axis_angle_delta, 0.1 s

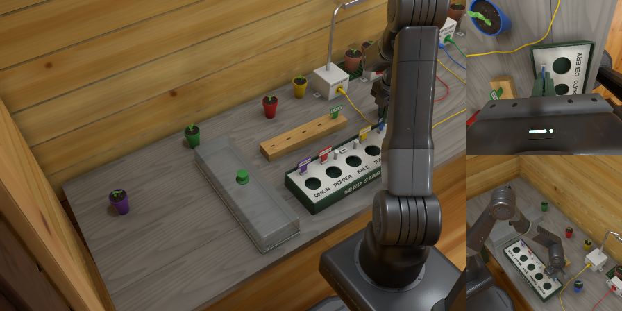R 430 -332 104, 0 0 -100, -100 -1 0, 2. Base. Camera -254 555 1077, 61 -31 -73, -51 -86 -6

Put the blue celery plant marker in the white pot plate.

position: 0.0 0.0 -0.6; gripper: 0.0
base: 0.0 0.0 0.0
